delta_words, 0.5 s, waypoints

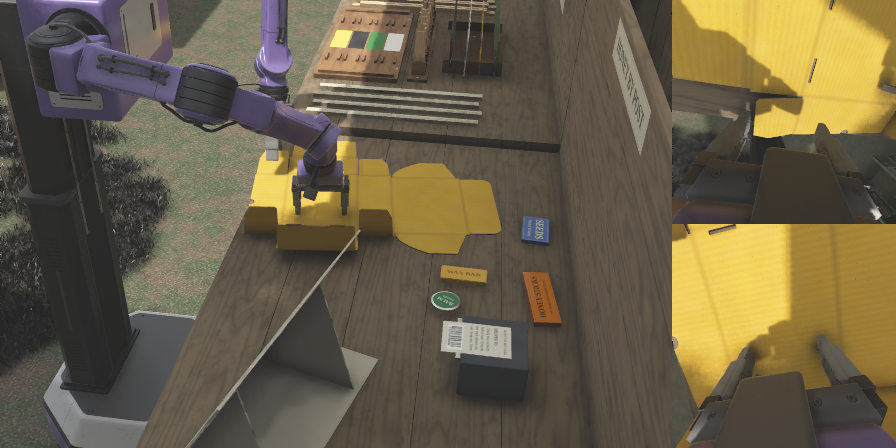R -30 993 1519, 1 97 24, 100 0 -2, 90. L -144 965 1722, -1 96 -27, -2 -27 -96, 91. Base. Camera 1011, 0 56 83, 100 0 0

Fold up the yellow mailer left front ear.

R down 14 away 3 tipaway 1 close 1 L right 1 up 28 near 43 tipaway 0 B499500500
